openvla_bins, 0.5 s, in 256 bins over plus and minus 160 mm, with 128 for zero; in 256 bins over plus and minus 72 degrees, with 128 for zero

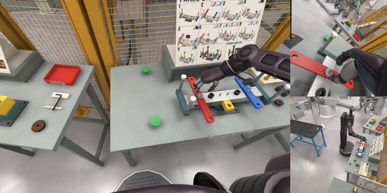R 262 -30 601, 1 57 82, -100 -3 3, 40, tips 13 13 104, 20 66 105, 5 66 105, -8 34 56, -18 33 49. Base. Head -8 55. Camera 604, 0 -57 -82

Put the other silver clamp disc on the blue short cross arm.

127 128 128 128 127 128 128 128 128 128 128 128 128 128 128 128 128 128 128 128 128 129 128 93 128 128 128
